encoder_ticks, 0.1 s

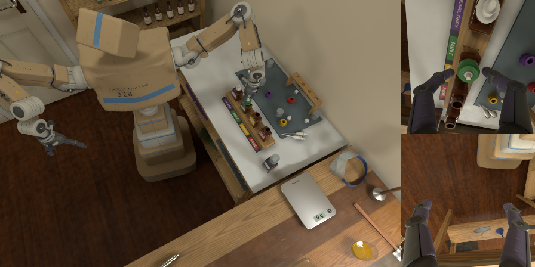R joints -13 140 24 126 -58 37 65, 301 -363 185, 0 0 -100, 0 100 0, 126, tips 0 -74 146, 0 74 147. L joints 15 123 -21 117 -70 26 52, 225 543 135, 1 0 -100, -51 86 0, 49, tips 0 33 146, 0 -32 146. Torso joints 476. Base. Camera 823 144 1145, -42 10 -90, 25 97 -1
1895,3640,2316,3481,1392,2471,2784,126,0,-74,146,0,74,147,2222,3448,1810,3376,1252,2344,2639,49,0,33,146,0,-32,146,476,0,0,2048

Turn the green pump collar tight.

1896,3641,2316,3480,1391,2473,2783,126,0,-74,146,0,74,147,2210,3467,1799,3374,1280,2357,2777,49,0,33,146,0,-33,146,475,0,0,2048
